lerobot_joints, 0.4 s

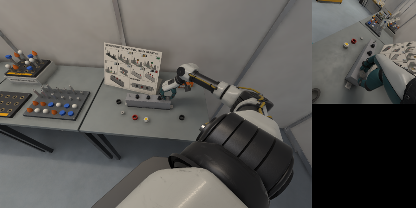R joints -5 61 94 88 -62 -50, 391 -454 918, -1 0 -100, 70 72 -1, 27, tips 15 25 124, 24 67 125, 6 66 125, -10 43 56, -22 42 51. Torso joints 445. Base. Head -41 53. Camera 45 -56 1539, 45 -40 -80, -66 -75 0
{"j1.pos": -4.6, "j2.pos": 60.8, "j3.pos": 93.8, "j4.pos": 87.6, "j5.pos": -61.9, "j6.pos": -50.0, "grip.pos": 28, "thumb_x.pos": 15.0, "thumb_y.pos": 24.9, "thumb_z.pos": 124.1, "index_x.pos": 23.7, "index_y.pos": 66.6, "index_z.pos": 125.5, "middle_x.pos": 5.8, "middle_y.pos": 66.4, "middle_z.pos": 124.6, "ring_x.pos": -10.1, "ring_y.pos": 43.1, "ring_z.pos": 55.7, "little_x.pos": -22.0, "little_y.pos": 41.6, "little_z.pos": 50.5, "t1.pos": 444.7, "forward.pos": 0.0, "left.pos": 0.0, "turn_left.pos": 0.0, "pan.pos": -41.2, "tilt.pos": 52.8}

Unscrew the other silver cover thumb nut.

{"j1.pos": -20.1, "j2.pos": 65.0, "j3.pos": 106.4, "j4.pos": 60.0, "j5.pos": -40.7, "j6.pos": 0.5, "grip.pos": 29, "thumb_x.pos": 15.2, "thumb_y.pos": 24.5, "thumb_z.pos": 124.0, "index_x.pos": 23.8, "index_y.pos": 68.3, "index_z.pos": 125.2, "middle_x.pos": 5.8, "middle_y.pos": 67.8, "middle_z.pos": 125.6, "ring_x.pos": -10.1, "ring_y.pos": 41.0, "ring_z.pos": 62.0, "little_x.pos": -21.6, "little_y.pos": 39.9, "little_z.pos": 55.2, "t1.pos": 444.7, "forward.pos": -0.1, "left.pos": 0.0, "turn_left.pos": 0.0, "pan.pos": -41.2, "tilt.pos": 52.7}
